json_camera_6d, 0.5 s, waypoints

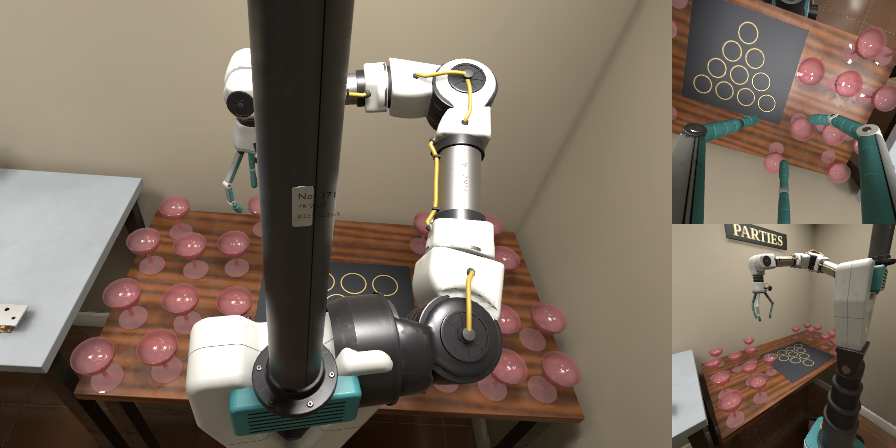R -176 -58 983, -7 71 70, -97 -22 12, 87, tips 0 -50 199, 43 25 199, -43 25 199. Base. Camera 1733, 7 -71 -70
{"arm": {"position": [-0.176, -0.058, 0.983], "rotation": [-0.239, 0.669, -0.704, -0.968, -0.219, 0.120], "gripper": 0.087, "thumb": [0.000, -0.050, 0.199], "index": [0.043, 0.025, 0.199], "middle": [-0.043, 0.025, 0.199]}, "base": [0.000, 0.000, 0.000]}

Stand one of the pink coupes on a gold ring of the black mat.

{"arm": {"position": [-0.135, -0.078, 0.978], "rotation": [-0.239, 0.670, -0.703, -0.968, -0.217, 0.122], "gripper": 0.087, "thumb": [0.000, -0.051, 0.199], "index": [0.043, 0.026, 0.199], "middle": [-0.043, 0.026, 0.199]}, "base": [0.000, 0.000, 0.000]}
